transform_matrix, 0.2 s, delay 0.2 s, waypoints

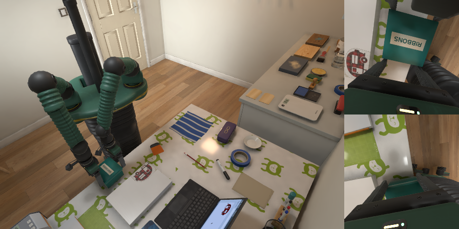R 417 -225 72, 1 -3 -100, -94 -33 0, 94. L 369 -84 72, -1 4 -100, -94 -33 0, 94. Base. Camera 1153 -112 1026, -66 34 -67, 51 86 -6
right matrix: 0.329 -0.944 0.011 0.417 -0.944 -0.329 -0.032 -0.225 0.034 0.000 -0.999 0.072; gripper: 0.094
left matrix: 0.330 -0.944 -0.013 0.369 -0.943 -0.330 0.038 -0.084 -0.040 0.000 -0.999 0.072; gripper: 0.094
base: 0.000 0.000 0.000

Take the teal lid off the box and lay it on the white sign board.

right matrix: 0.324 -0.946 0.015 0.416 -0.946 -0.324 -0.028 -0.223 0.031 -0.005 -1.000 0.072
left matrix: 0.338 -0.941 -0.014 0.370 -0.941 -0.338 0.031 -0.087 -0.034 0.003 -0.999 0.072
base: 0.000 0.001 0.000
